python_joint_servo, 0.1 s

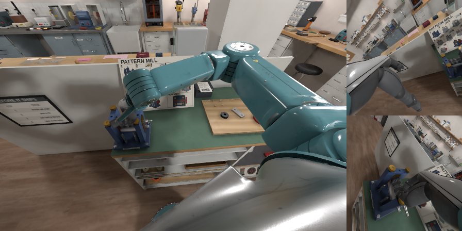R joints 98 30 -92 122 54 -81 81, 455 -47 1034, 0 1 -100, 97 24 1, 0, tips 25 49 118, 23 55 125, 9 61 126. L joints 120 48 -57 110 89 -115 59, 414 232 1322, 0 0 -100, -100 0 0, 96, tips 15 12 123, 21 -106 124, 4 -106 125. Torso joints 330. Base. Head -30 48. Camera 129 -38 1384, 58 -34 -74, -50 -87 0
right.servo_j([1.709, 0.530, -1.603, 2.126, 0.942, -1.413, 1.420])
right.gripper.move(0.000)
right.move_thumb(0.025, 0.049, 0.118)
right.move_index(0.023, 0.055, 0.125)
right.move_middle(0.009, 0.061, 0.126)
left.servo_j([2.093, 0.833, -0.994, 1.913, 1.554, -2.002, 1.032])
left.gripper.move(0.096)
left.move_thumb(0.015, 0.012, 0.123)
left.move_index(0.021, -0.106, 0.124)
left.move_middle(0.004, -0.106, 0.125)
torso.move(0.330)
base.move(0.000, 0.000, 0.000)
head.move(-0.523, 0.836)

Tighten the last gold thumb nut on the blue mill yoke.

right.servo_j([1.726, 0.499, -1.618, 2.129, 0.944, -1.506, 1.556])
right.move_thumb(0.019, 0.063, 0.111)
right.move_index(0.021, 0.042, 0.119)
right.move_middle(0.005, 0.044, 0.117)
left.servo_j([2.097, 0.827, -0.994, 1.914, 1.556, -2.006, 1.038])
